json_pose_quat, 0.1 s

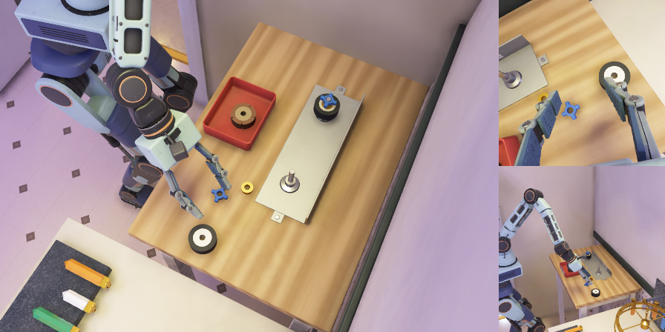R 420 -406 81, 50 -26 -82, -46 -89 0, 71. Camera 585 -753 985, -10 43 -90, 97 24 0
{"arm": {"position": [0.420, -0.406, 0.081], "rotation": [0.069, 0.928, -0.224, 0.289], "gripper": 0.071}}

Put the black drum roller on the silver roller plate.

{"arm": {"position": [0.419, -0.450, 0.077], "rotation": [0.080, 0.921, -0.247, 0.291]}}
